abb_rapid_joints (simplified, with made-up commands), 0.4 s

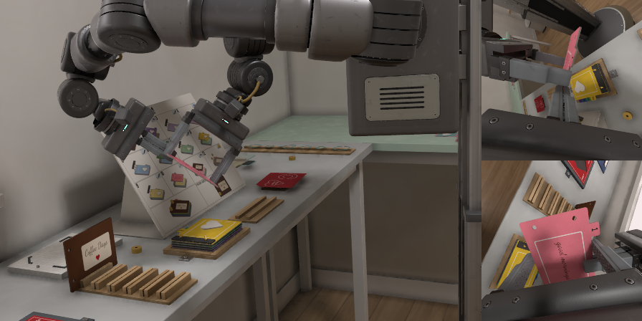R joints 107 -8 -111 123 -66 -38 -83, 448 71 196, 54 35 -76, 65 41 64, 99. L joints 99 8 -119 64 -68 70 90, 498 63 217, -65 -41 -64, 54 34 -77, 1. Torso joints 762. Base. Camera 42 1255 499, 24 -94 -24, -97 -23 -8
T_ROB_R: MoveAbsJ [106.7,-8.0,-111.3,122.8,-66.0,-38.2,-82.6], v10, fine, tool0;
T_ROB_R: g_MoveTo 99.2;
T_ROB_L: MoveAbsJ [99.3,8.0,-119.1,64.4,-68.2,70.1,90.2], v10, fine, tool0;
T_ROB_L: g_MoveTo 0.8;
Set_torso [761.8];
Set_base [0.0,0.0,0.0];

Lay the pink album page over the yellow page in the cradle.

T_ROB_R: g_MoveTo 95.6;
T_ROB_L: MoveAbsJ [99.4,8.2,-119.0,64.6,-68.3,70.1,90.2], v10, fine, tool0;
T_ROB_L: g_MoveTo 23.8;
